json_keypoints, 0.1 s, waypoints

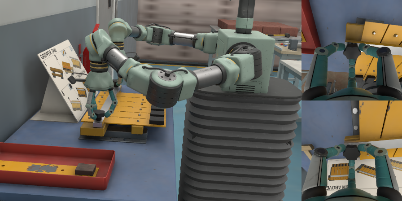R 541 -134 107, 0 0 -100, 57 82 0, 38, tips 0 -27 146, 23 13 146, -24 14 146. L 535 303 106, 0 0 -100, 60 -80 0, 38, tips 0 28 146, 24 -13 145, -22 -12 146. Base. Camera 315 1422 516, 4 -95 -30, -100 -6 5
{"right": {"points": [541.6, -134.2, 227.5, 524.8, -157.7, 107.5, 557.8, -110.4, 107.5], "thumb": [0.0, -26.6, 146.1], "index": [22.8, 12.9, 146.2], "middle": [-24.1, 13.9, 145.8]}, "left": {"points": [535.4, 302.6, 226.3, 552.2, 279.4, 106.3, 517.6, 325.7, 106.4], "thumb": [0.0, 28.2, 145.9], "index": [23.9, -12.9, 145.3], "middle": [-22.4, -11.7, 145.8]}, "base": [0.0, 0.0, 0.000]}

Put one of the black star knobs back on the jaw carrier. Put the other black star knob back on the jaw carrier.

{"right": {"points": [542.9, -134.7, 228.7, 524.7, -167.2, 108.8, 559.9, -102.2, 108.6], "thumb": [0.0, -35.0, 146.1], "index": [31.5, 18.3, 146.2], "middle": [-30.1, 17.7, 145.9]}, "left": {"points": [537.9, 304.9, 229.1, 562.1, 278.4, 109.0, 512.4, 330.8, 109.2], "thumb": [0.0, 35.3, 146.0], "index": [30.1, -17.0, 146.3], "middle": [-29.7, -17.1, 145.8]}, "base": [0.0, -0.3, 0.000]}
